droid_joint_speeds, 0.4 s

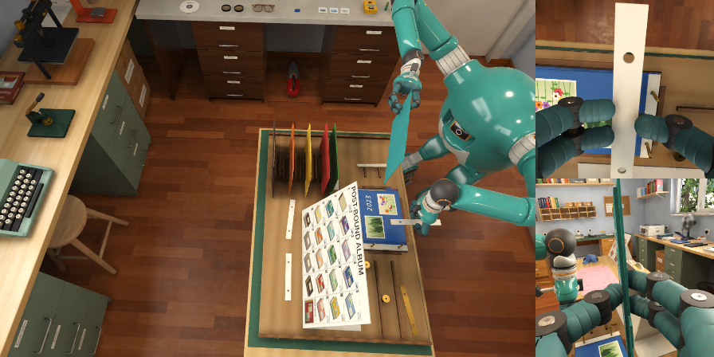R joints 163 84 -111 133 7 -25 -154, 516 -13 1186, 66 75 0, 75 -66 -1, 0, tips 0 -8 144, 12 7 147, -12 8 145. L joints 137 76 -96 85 -68 96 104, 554 292 957, -6 2 -100, 39 92 0, 14, tips 0 16 130, 12 -15 131, -12 -15 131. Torso joints 347. Base. Camera 1168 486 2002, -17 -45 -88, -93 36 0

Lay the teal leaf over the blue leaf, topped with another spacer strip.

[0.00, -0.01, 0.00, 0.00, 0.00, 0.00, 0.00, 1.00, 0.000, 0.000, 0.000, 0.000, -0.003, -0.003, 0.000, 0.000, 0.000, 0.00, 0.00, 0.00, 0.00, 0.00, 0.00, 0.00, 1.00, 0.000, 0.000, 0.000, 0.000, 0.000, 0.000, 0.000, 0.000, 0.000, 0.000, 0.018, 0.036, -0.053]
